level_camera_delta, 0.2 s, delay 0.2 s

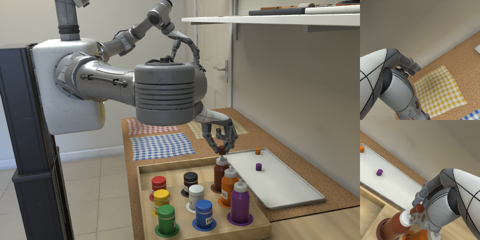R 109 386 871, 15 99 -1, 97 -15 19, 11, tips 17 38 134, 27 65 135, 7 66 135, -12 47 60. L 11 195 1437, 0 100 0, -97 0 -26, 104, tips 9 10 133, 25 -112 135, 6 -113 135, -11 -113 131. Base. Camera 568, -1 32 95, 100 4 0

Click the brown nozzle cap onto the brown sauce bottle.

R500507500500500500489t499524490i497486495m500487494r500499500 L500500500500500500500 B500500500
